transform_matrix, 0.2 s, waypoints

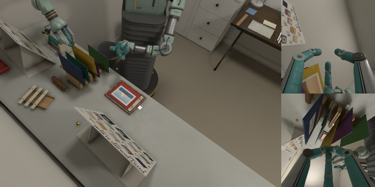R 469 -426 247, 35 54 -76, -79 61 7, 0, tips 0 -7 146, 5 4 145, -5 5 146. L 489 -154 251, 81 -15 57, -40 57 72, 40, tips 0 28 147, 24 -14 146, -24 -14 147. Base. Camera 1271 -106 968, -56 10 -82, -1 99 12
right matrix: -0.505 -0.787 0.354 0.469 -0.575 0.613 0.542 -0.426 -0.644 0.071 -0.762 0.247; gripper: 0.000; thumb: 0.000 -0.007 0.146; index: 0.005 0.004 0.145; middle: -0.005 0.005 0.146
left matrix: 0.433 -0.399 0.808 0.489 0.810 0.566 -0.154 -0.154 -0.396 0.721 0.568 0.251; gripper: 0.040; thumb: 0.000 0.028 0.147; index: 0.024 -0.014 0.146; middle: -0.024 -0.014 0.147
base: 0.000 0.000 0.000

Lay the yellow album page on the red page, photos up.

right matrix: -0.629 -0.731 0.263 0.543 -0.364 0.576 0.732 -0.371 -0.687 0.365 -0.629 0.323; gripper: 0.034; thumb: 0.000 0.020 0.127; index: -0.023 -0.014 0.119; middle: 0.024 -0.014 0.117
left matrix: 0.431 -0.398 0.810 0.490 0.810 0.565 -0.154 -0.153 -0.397 0.722 0.566 0.250
base: 0.001 0.000 0.000
